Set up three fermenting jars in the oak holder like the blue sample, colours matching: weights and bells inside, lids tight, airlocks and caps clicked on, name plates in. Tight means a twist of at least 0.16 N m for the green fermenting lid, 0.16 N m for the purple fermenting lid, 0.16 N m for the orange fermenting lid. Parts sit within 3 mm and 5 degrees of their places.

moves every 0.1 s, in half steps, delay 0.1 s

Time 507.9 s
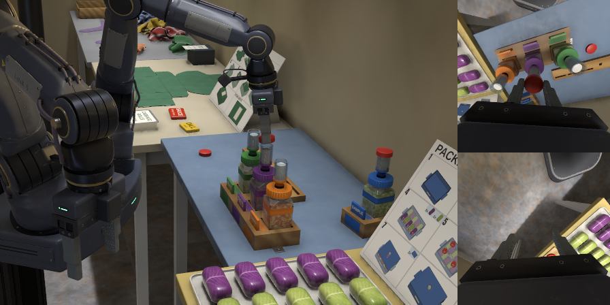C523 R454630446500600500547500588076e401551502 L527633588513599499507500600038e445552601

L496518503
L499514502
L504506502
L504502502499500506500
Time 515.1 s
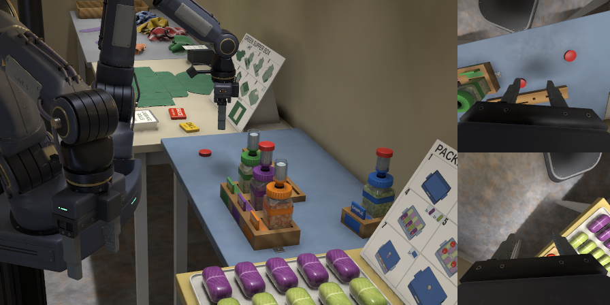C523 R454630447500600500547500588076e401551502 L499652660500600499498501600053e440544643

L468556580e546510510
L469558577500496500500e564516499
L472562571500496500500e571522510
L473566565
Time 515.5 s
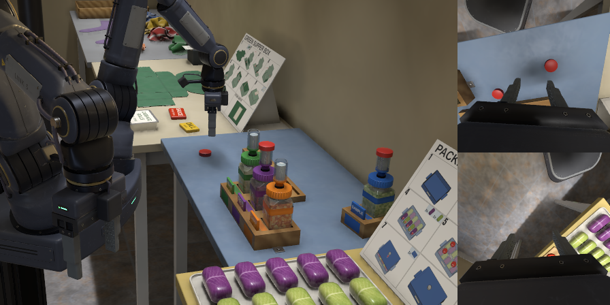C523 R454630447500600500547500588076e401551502 L492664677500600499496501600053e449547648

L478558547502498501500
L485546528
L494526512501498498500
L495510504
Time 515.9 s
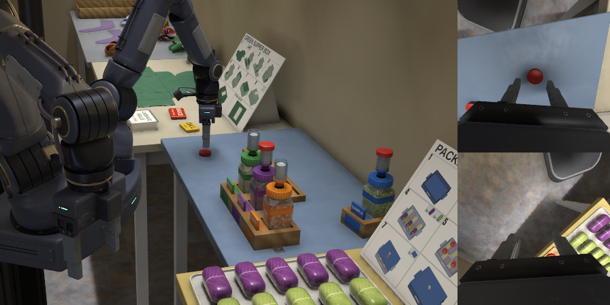C523 R454630447500600500547500588076e401551502 L488677687499600500494500600053e462553653

hold
hold
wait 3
L498498499
hold
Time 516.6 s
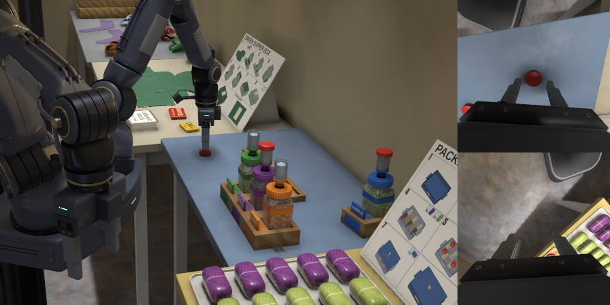C523 R454630447500600500547500588076e401551502 L488678687500600500494500600053e463553654

hold
L497502501
L497514501
L499528502
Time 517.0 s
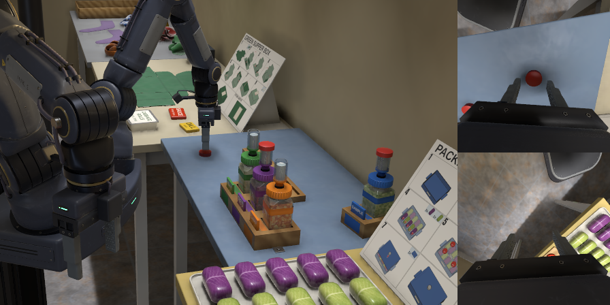C523 R454630447500600500547500588076e401551502 L488678687500600500494500600053e463553654

L499532502
L499526502
L497514501
hold
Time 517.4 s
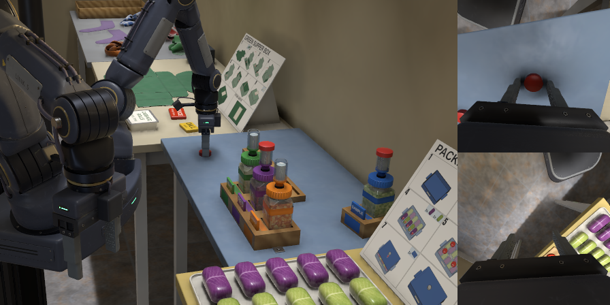C523 R454630447500600500547500588076e401551502 L488684687500600500494500600053e468557656

L498500499
L500500500500500500474
hold
hold
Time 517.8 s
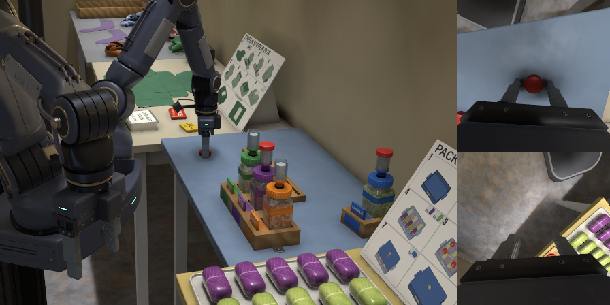C523 R454630447500600500547500588076e401551502 L488685687500600500493500600053e468557656

L497498501
hold
hold
hold
